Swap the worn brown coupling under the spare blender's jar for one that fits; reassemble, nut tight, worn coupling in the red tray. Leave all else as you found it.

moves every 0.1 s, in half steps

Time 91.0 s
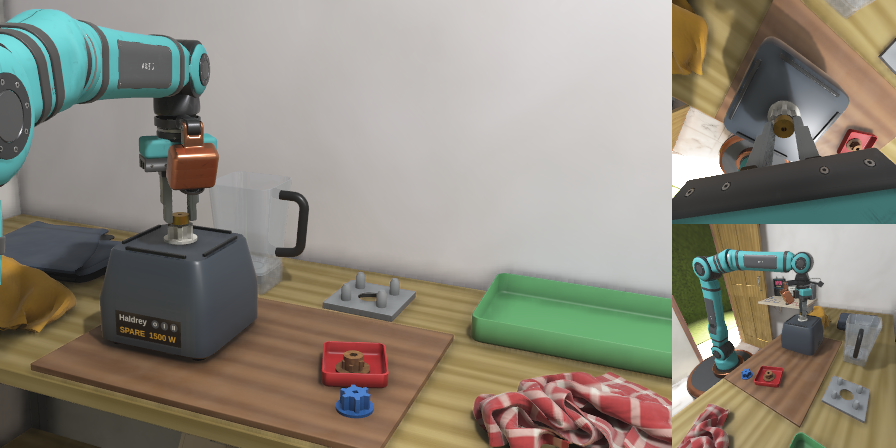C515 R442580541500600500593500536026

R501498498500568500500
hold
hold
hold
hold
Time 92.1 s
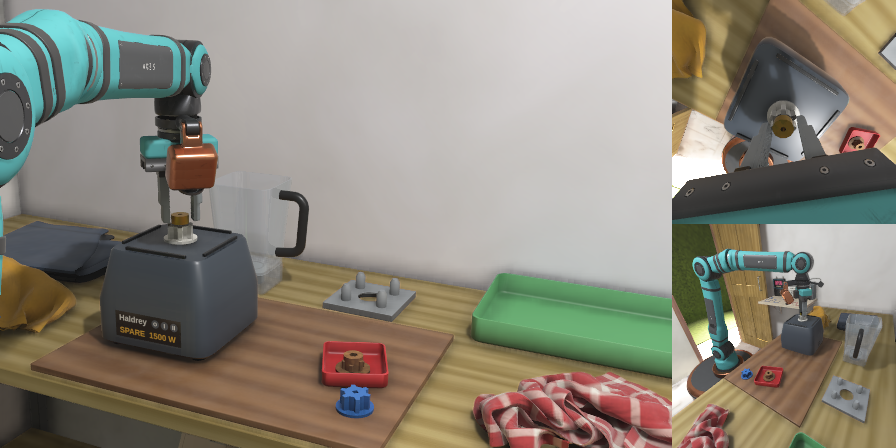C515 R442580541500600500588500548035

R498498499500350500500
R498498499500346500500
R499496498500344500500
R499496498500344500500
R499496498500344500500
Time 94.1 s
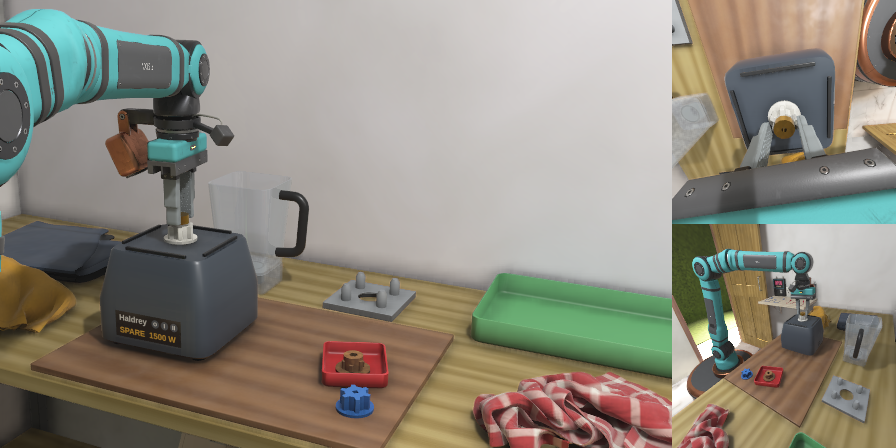C515 R442580541500600501474501403035

R498498498498344500500
R500498498498344500500
R499496498500348500500
R499496497500368500500
R500496497500398500486
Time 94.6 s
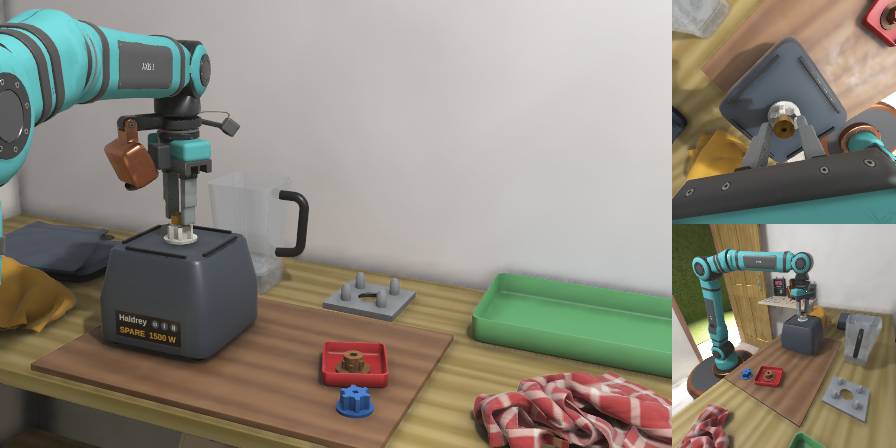C515 R442580541500600500574501433035

R499498499500454500500
R499498498500512500500
R499498498500572500500
R499498498500614500500
R500498500500638500500
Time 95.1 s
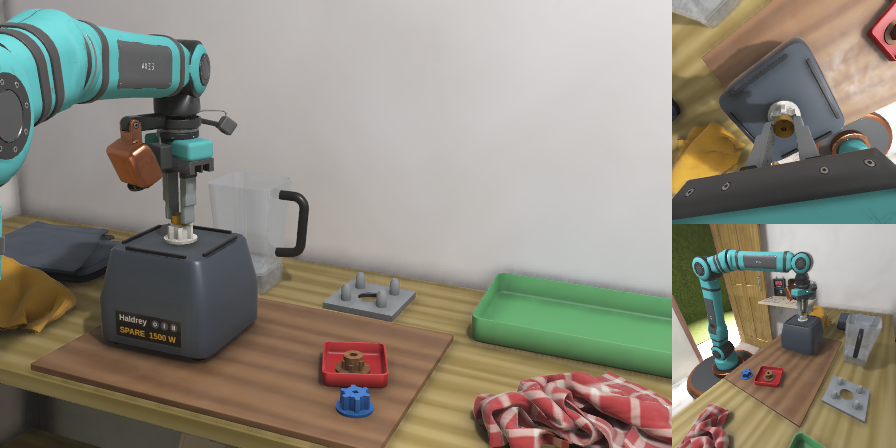C515 R442580541500600500571500429027

R500498500500648500500
R501498498500652500500
R501498498500654500500
R500498498500656500500
R500498498500656500500
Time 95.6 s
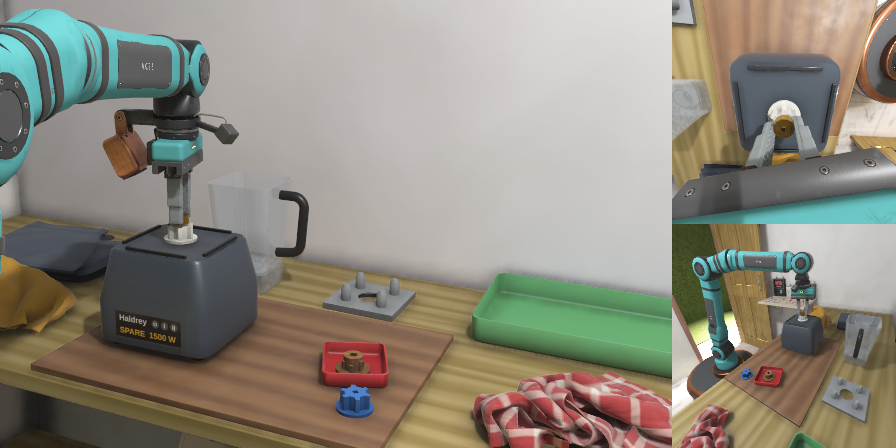C515 R442580541500600500480500402027

R500498498500656500500
R499498498500654500500
R500498497500654500500
R501498499500654500500
R501498498500656500500
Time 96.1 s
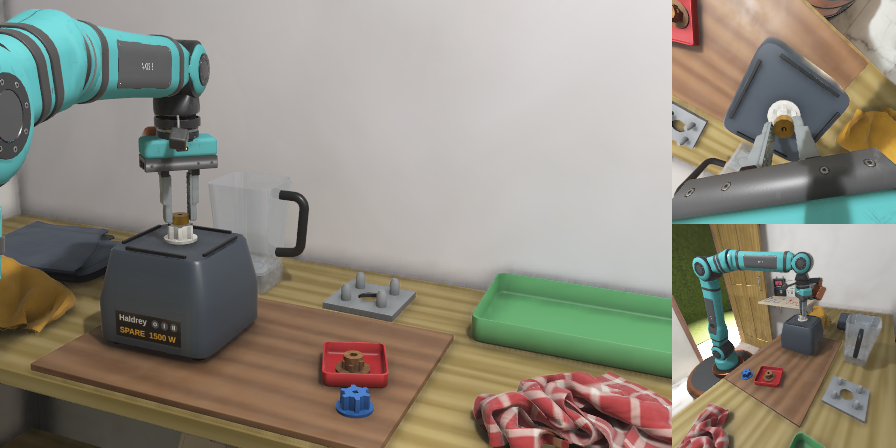C515 R442580541500600500406500466027

R501498498500656500500
R500498498500656500500
R500498498500654500500
R499498498500654500500
R499498498500654500500
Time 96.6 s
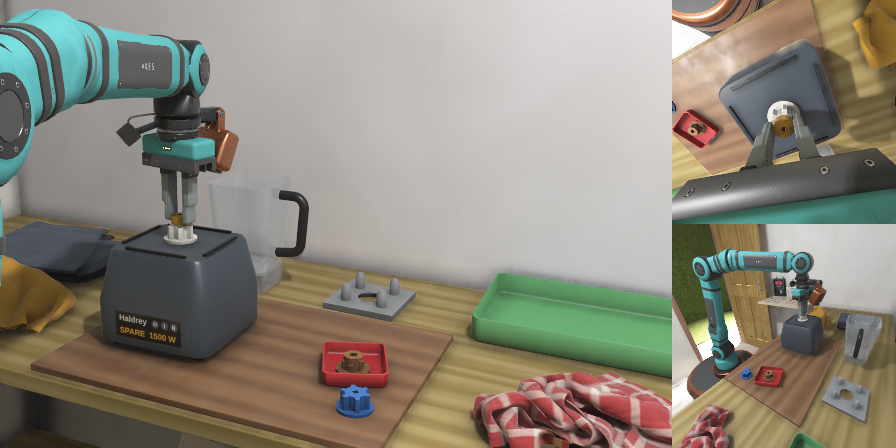C515 R442580541500600500422500562027

R500498497500656500500
R500498497500656500500
R499498497500656500500
R501498498500654500500
R500498498500654500500
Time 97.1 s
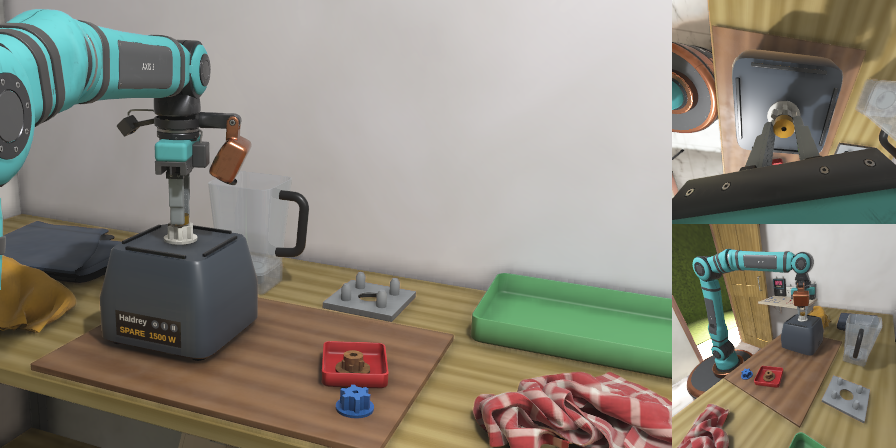C515 R442580541500600500512500599027

R500498498500654500500
R499498498500656500500
R499498498500652500500
R499498499500632500500
R498498499500606500500
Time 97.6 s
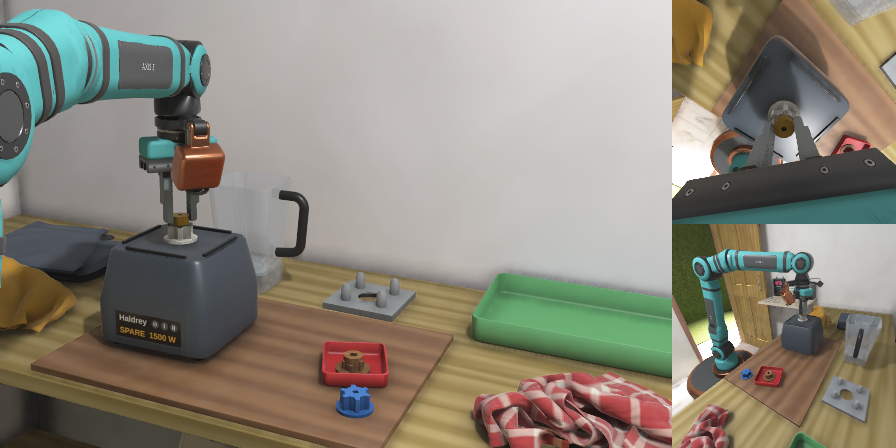C515 R442580541500600500590500544027

R501498498500568500500
R501498498500538500500
hold
hold
hold
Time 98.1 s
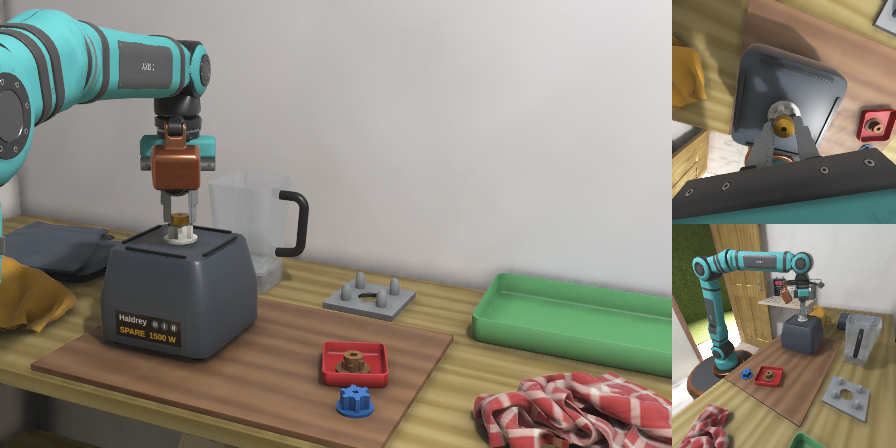C515 R442580541500600500599500515027

hold
R500498498500478500510
R500498498500450500508
R498498498500412500500
R499498498500382500500
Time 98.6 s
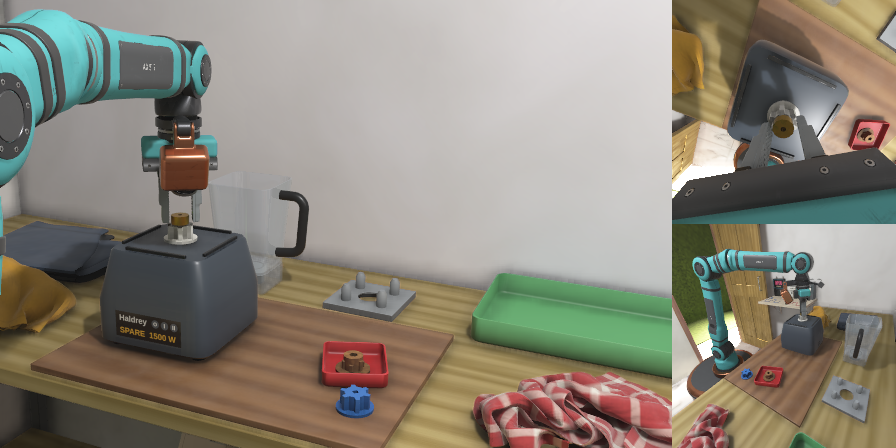C515 R442580541500600500594501534035

R499498497500360500500
R498498499500350500500
R498498499500346500500
R499498498502346499500
R499498498502346499500
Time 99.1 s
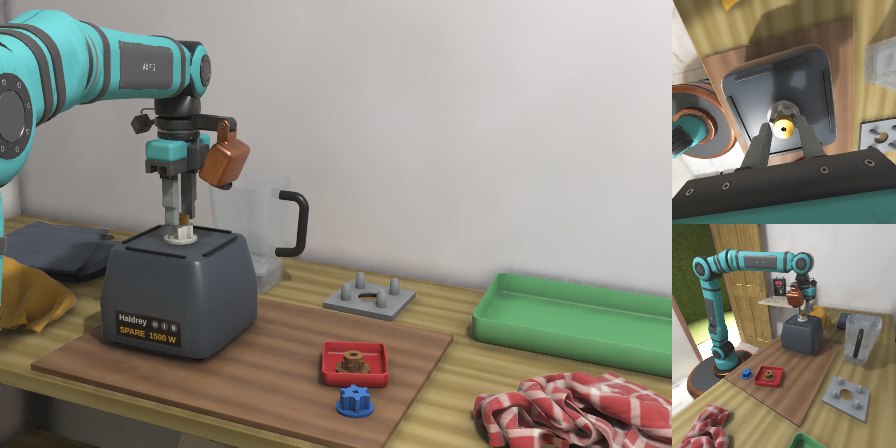C515 R442581541500600499527501596035

R499496498502344499500
R500496498500344500500
R500496498500344500500
R499498497500346500500
R499498497500346500500
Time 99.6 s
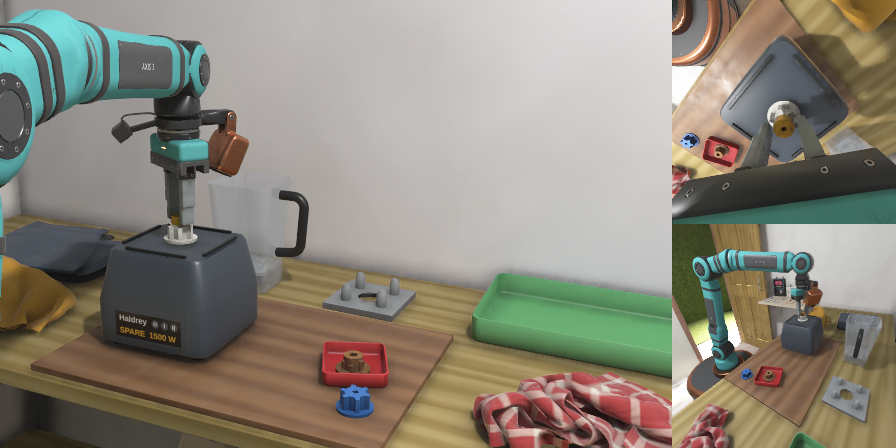C515 R442580541500600499440501580035

R499498499500346500500
R499498498500344500500
R499498498500344500500
R500498498500344500500
R500496498500346502500
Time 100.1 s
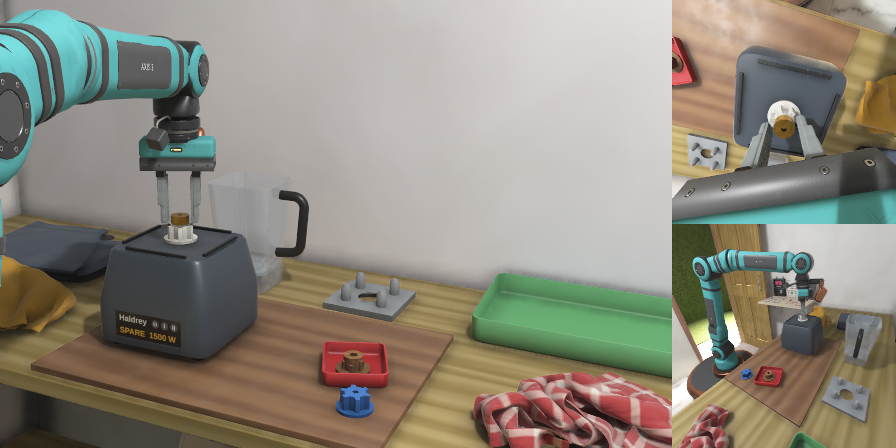C515 R442581541501600500402501481035

R500496498500346502500
R499496497501346503500
R499498497502346501500
R499498499500346500500
R499498498500344500500
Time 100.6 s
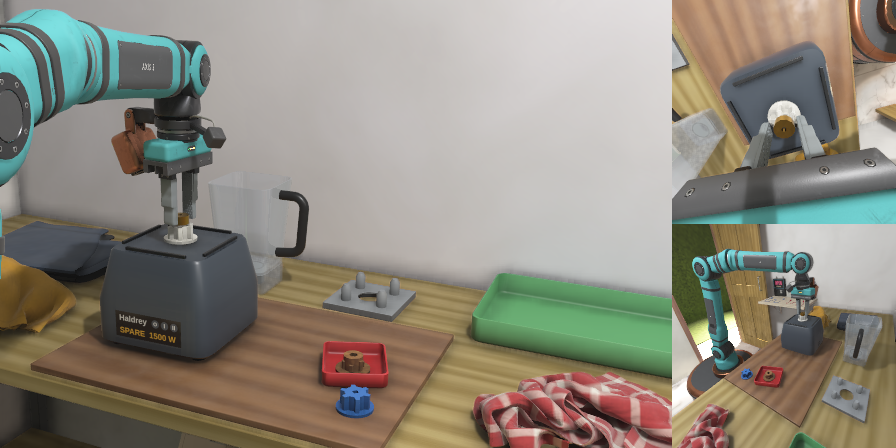C515 R442580541500600501464500407035

R499498498500344500500
R500498498500344500500
R500498498500346500500
R499498498500350500500
R499498497500368500500
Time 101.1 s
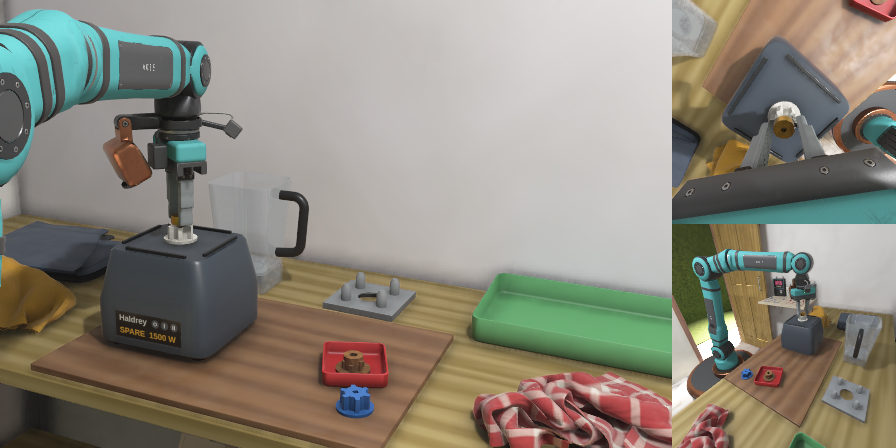C515 R442581541499600500560500420035

R500498497500396500487
R499496499500454500500
R499496498500512500500
R499496498500572500500
R499498498500614500500
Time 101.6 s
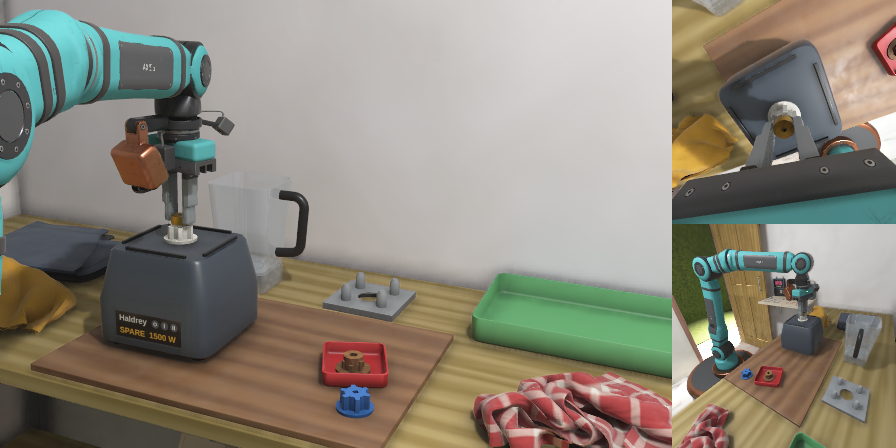C515 R442581541499600500581501441027

R499498498500638500500
R500498497500650500500
R499498497500652500500
R501498498500654500500
R500498498500654500500
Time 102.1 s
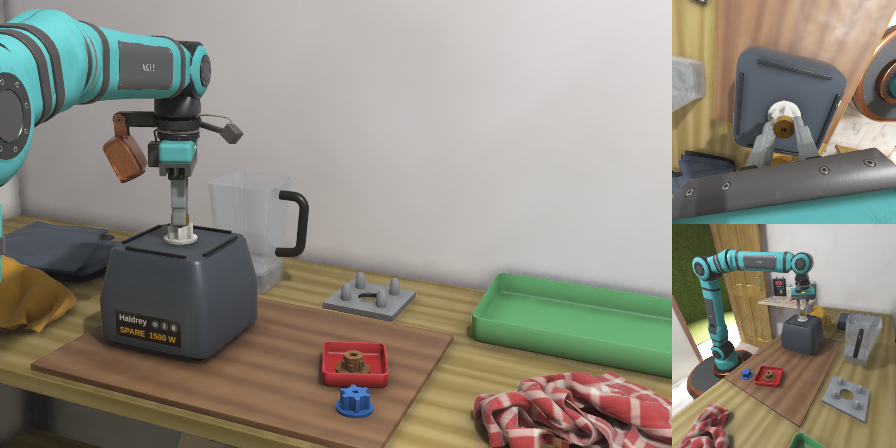C515 R442581541499600500500500400027

R500498498500656500500
R500498498500656500500
R499496498500656500500
R499496498500654500500
R499496499500654500500
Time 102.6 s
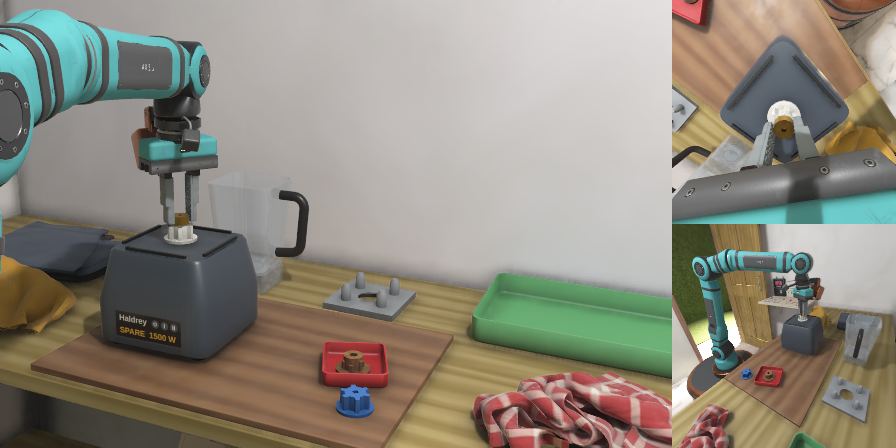C515 R442581541500600500415500448026

R500498500500654500500
R501498498500656500500
R500496498500656500500
R500496498500656500500
R499496498500654500500
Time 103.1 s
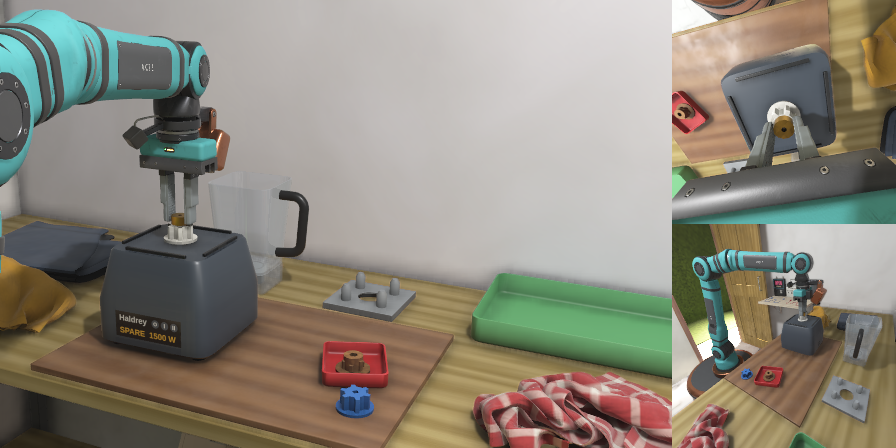C515 R442581541500600500411500545026

R499498498500654500500
R500498497500654500500
R501498498500656500500
R501498498500656500500
R501496498500656500500
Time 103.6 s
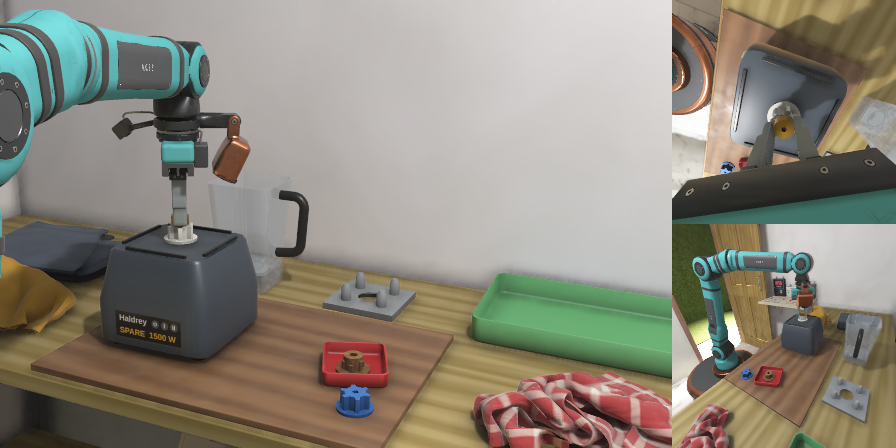C515 R442581541500600500492500600026

R500496498500654500500
R500496498500654500500
R499496498500654500500
R501496497500652500500
R500496497500634500500
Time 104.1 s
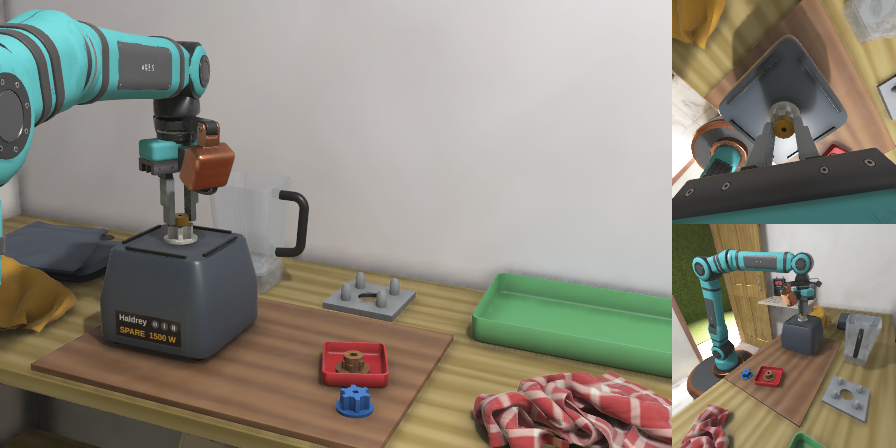C515 R442581541500600500580500560026

R500496497500608500500
R501496498500568500500
R501496498500536500500
hold
hold
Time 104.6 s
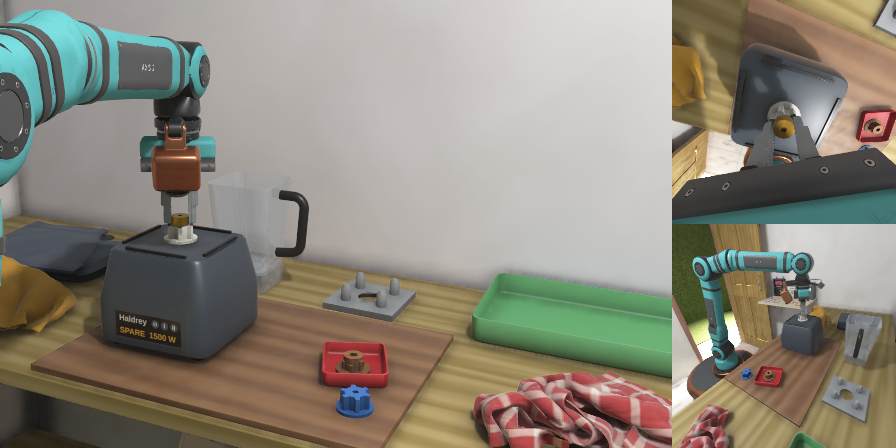C515 R442581541500600500599500516026

hold
hold
R500496498500478500510
R500496498500452500509
R500498498500412500500
R499498498500382500500
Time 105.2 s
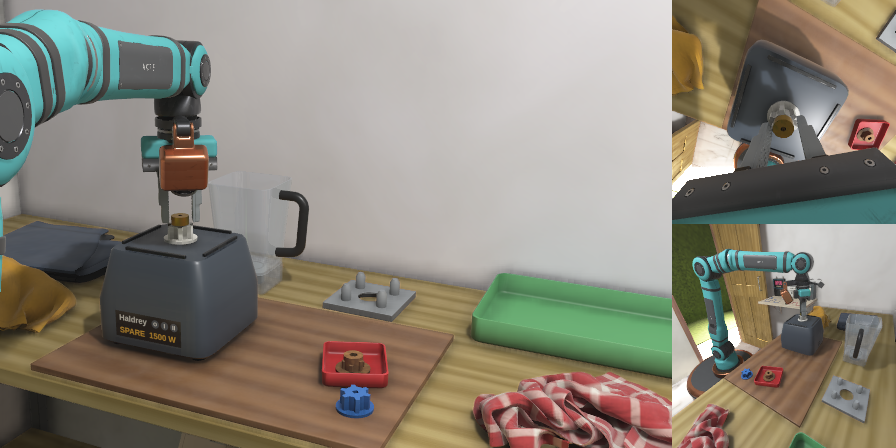C515 R442581541500600500594500533035

R499498497500360500500
R499498497500350500500
R498498499500346500500
R499498498500346500500
R499498498500346500500
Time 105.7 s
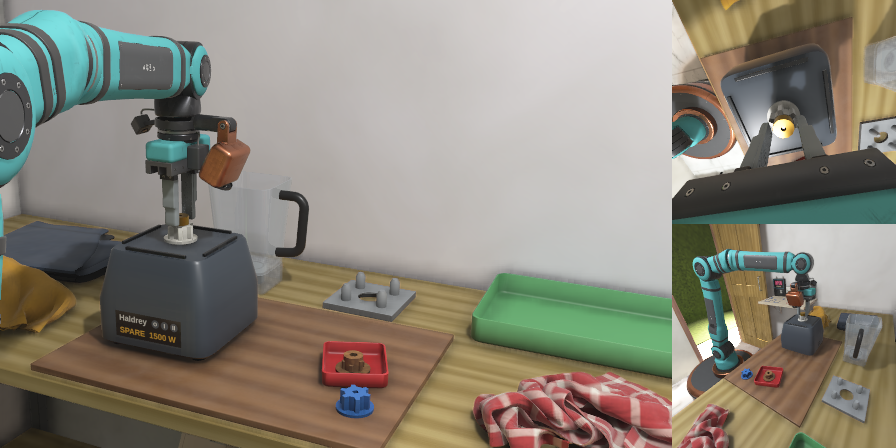C515 R442581541500600499527501596035

R499498498500346500500
R500498498500344500500
R498498498502344500500
R499496497502344501500
R499496497502346501500
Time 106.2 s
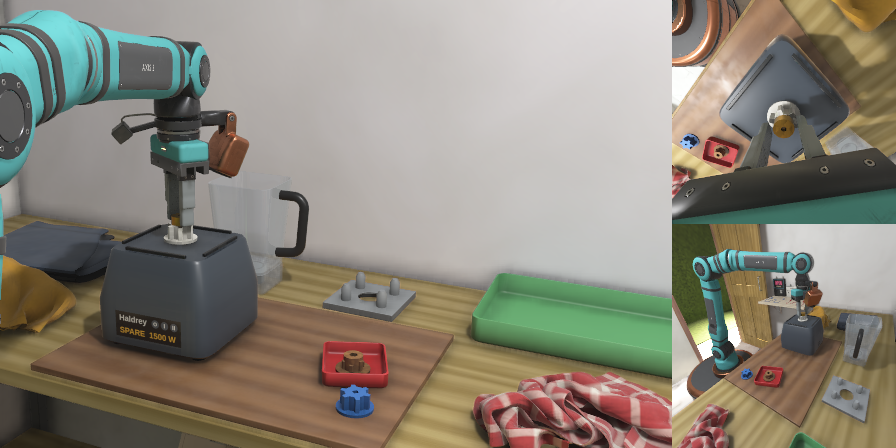C515 R442581541500600500433500574035

R500496497500346500500
R499498498500346500500
R499498498500344500500
R500498498500344500500
R500498498502344500500
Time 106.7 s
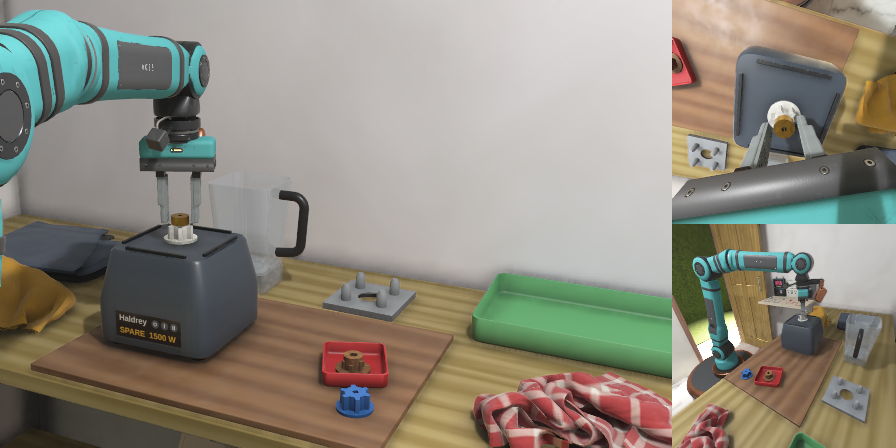C515 R442581541500600500402500481035

R500498498502346500500
R499498497500346500500
R498498499500346500500
R499498499500346500500
R499496498500344500500
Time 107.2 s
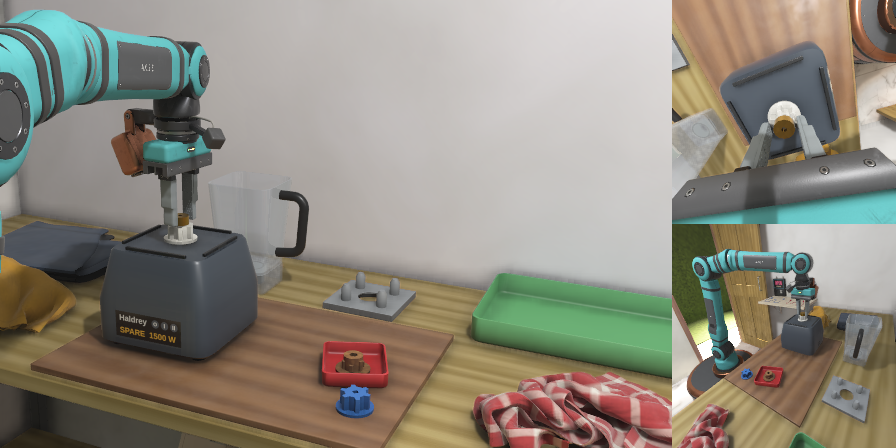C515 R442581542500600501464501407035

R499496498500344500500
R500496498500344500500
R500498498500346500500
R499498498498350500500
R499498497498368499500
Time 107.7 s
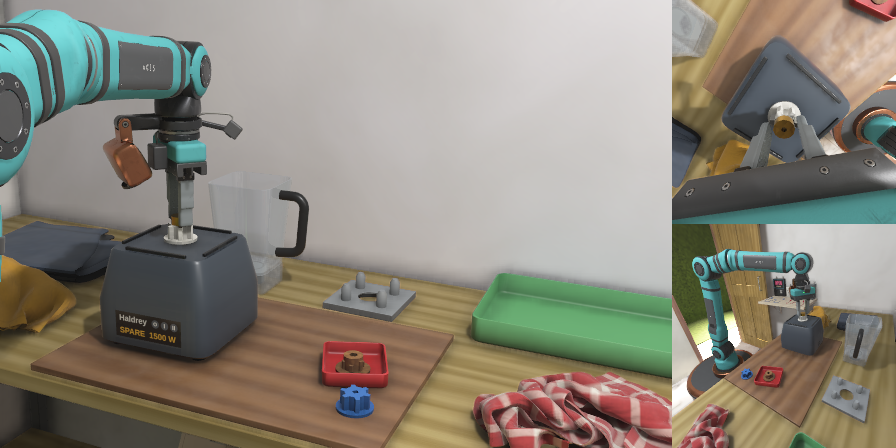C515 R442581541499600501560501420035

R498498499498398499486
R499498499500454500500
R499498498500512500500
R499498498500570500500
R499498498500612500500
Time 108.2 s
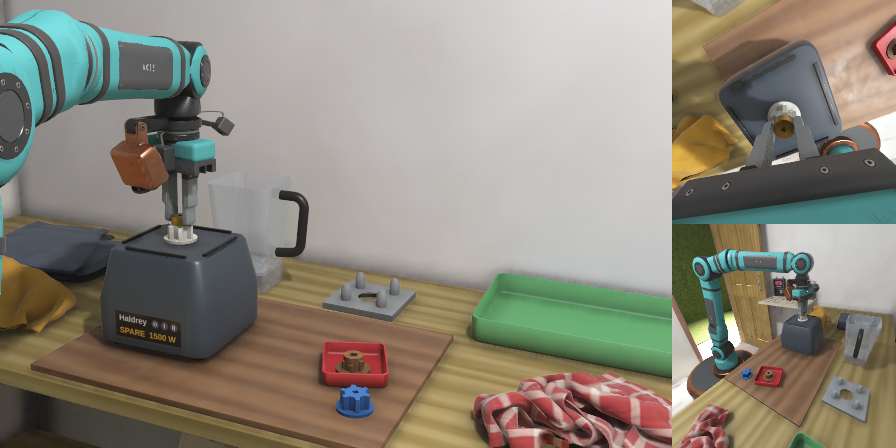C515 R442581541500600500581500441027

R499498498500638500500
R499498499500650500500
R499498497500654500500
R499498497500654500500
R500498498500654500500
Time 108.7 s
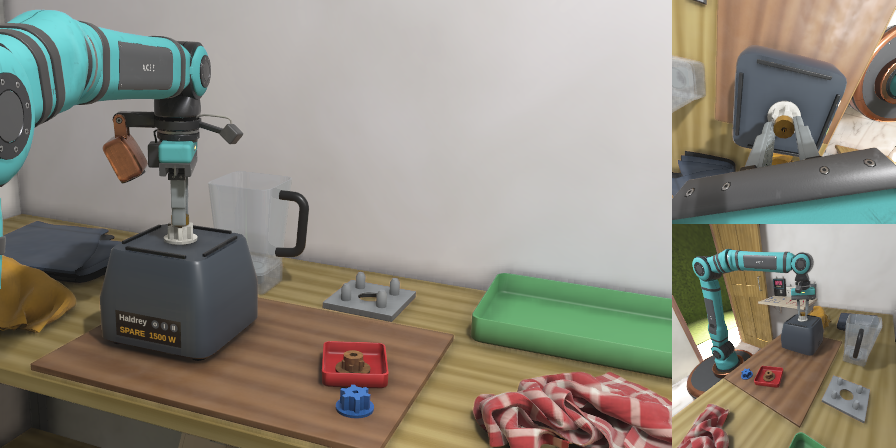C515 R442581541500600500499500400027

R500498498500654500500
R500498498500656500500
R499498498500656500500
R499498498500656500500
R499498499500656500500
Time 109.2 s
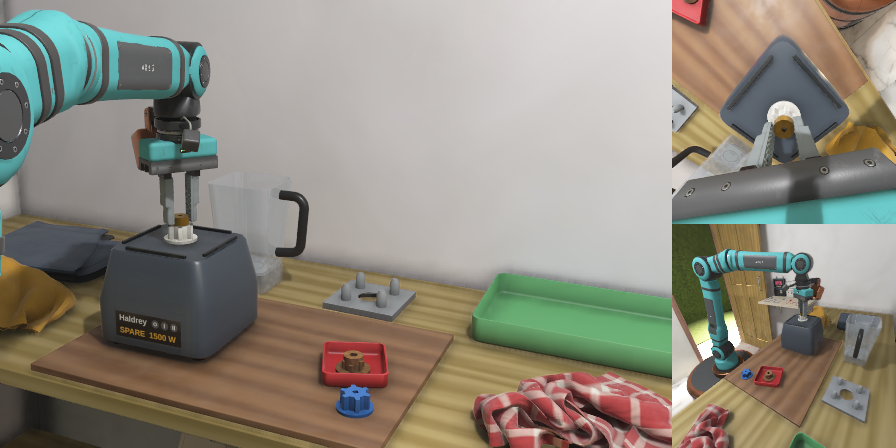C515 R442581541500600500415500448027

R500498500500654500500
R501498498500654500500
R500498498500654500500
R500498498500656500500
R499498498500656500500
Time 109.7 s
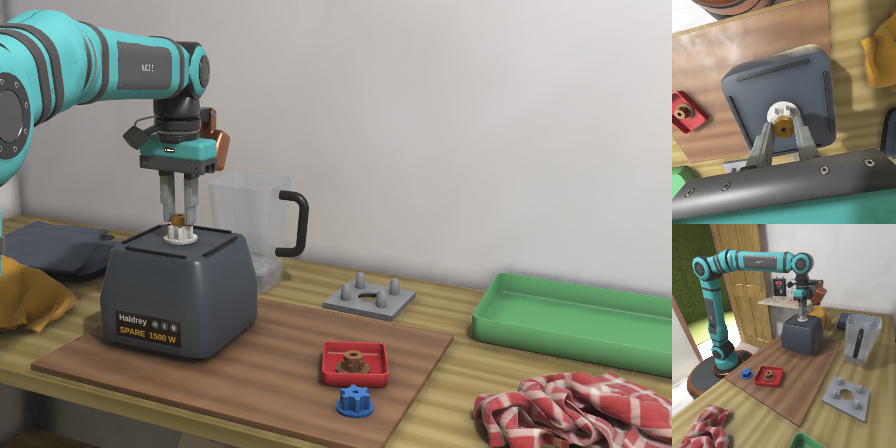C515 R442581541500600500411500545027

R499498498500656500500
R500498497500654500500
R501498498500654500500
R501498498500654500500
R501498498500656500500
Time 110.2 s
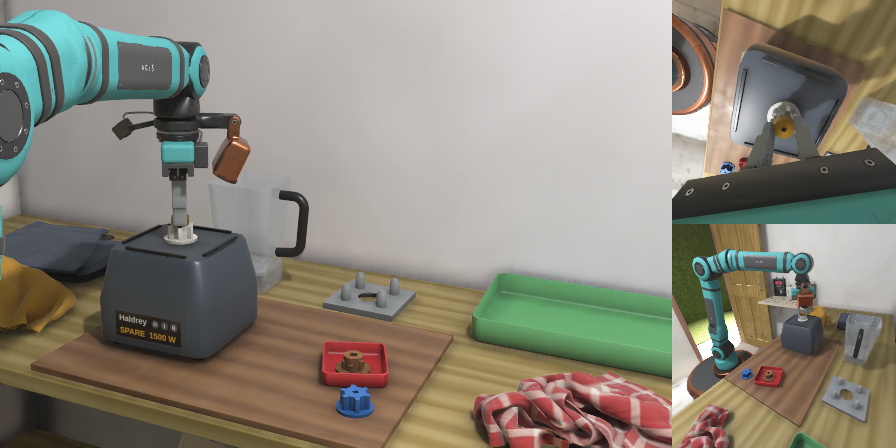C515 R442581541500600500492500600027

R500498498500656500500
R500498498500656500500
R499498498500654500500
R501498497500650500500
R500498497500632500500
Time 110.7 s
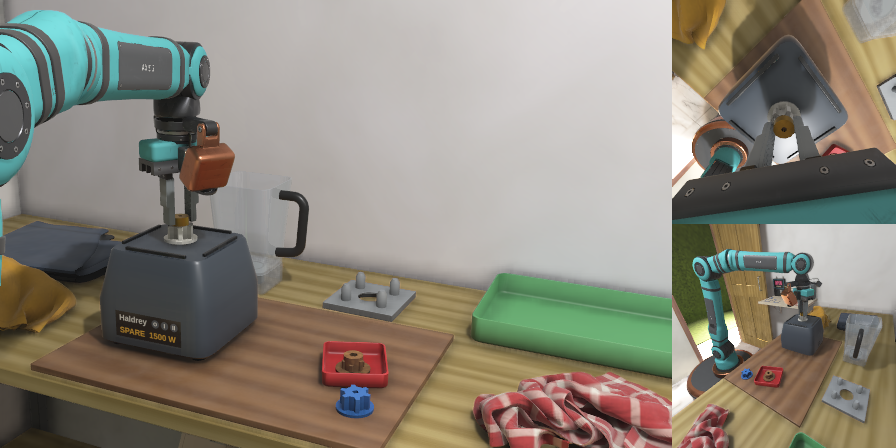C515 R442581541500600500580500560027

R500498497500608500500
R501498498500570500500
hold
hold
hold
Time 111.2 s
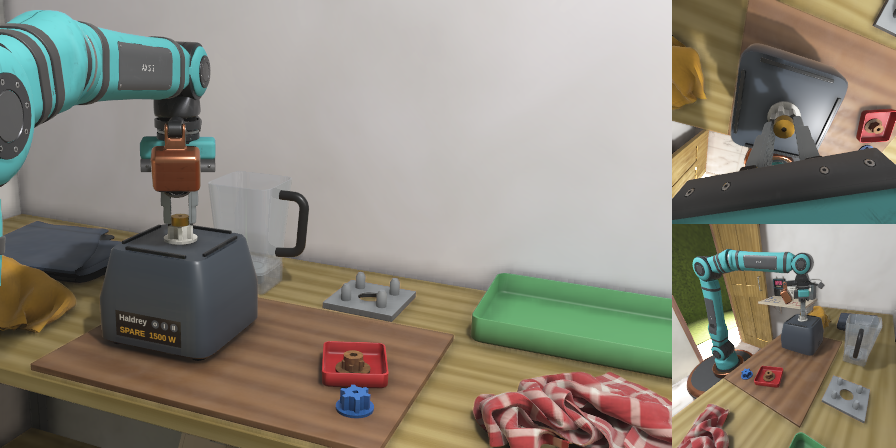C515 R442581541500600500599500515027

hold
hold
R500498498500478500510
R500498498500452500508
R500498498500412500500
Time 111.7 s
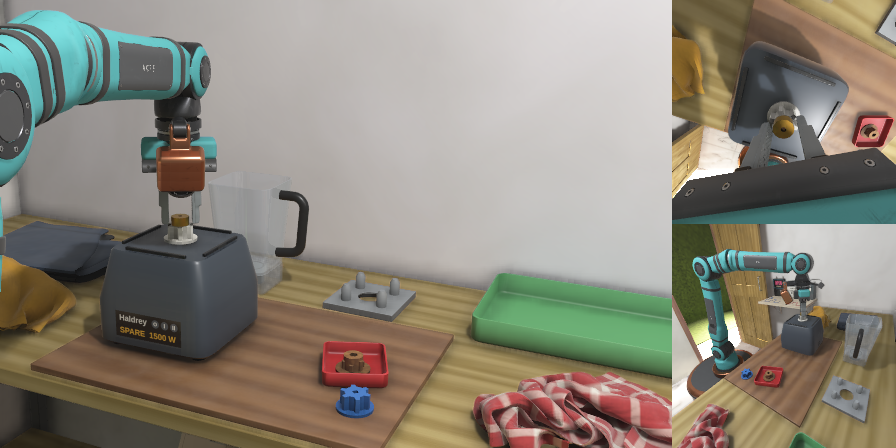C515 R442581541500600500596500527035

R498498498500380500500
R499496497500360500500
R499496497500350500500
R500496497500346500500
R499498498500346500500
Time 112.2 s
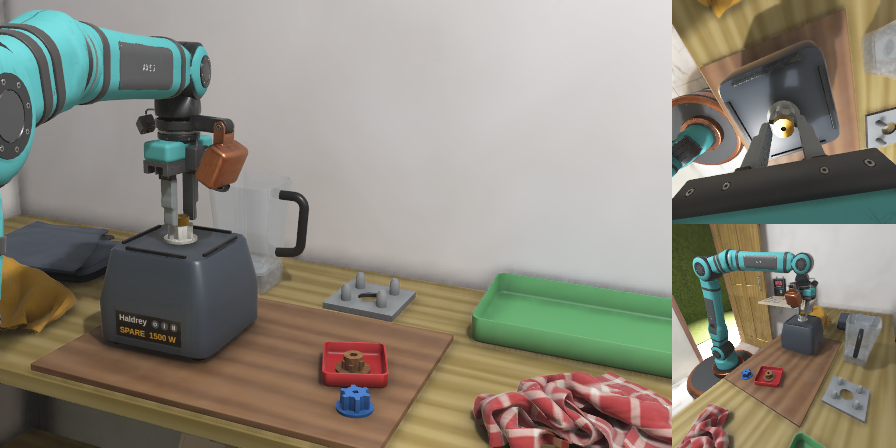C515 R442581541500600499537501593035

R499498498500344500500
R499498498500346500500
R500498498502344500500
R498498498502346500500
R499498497502344501500
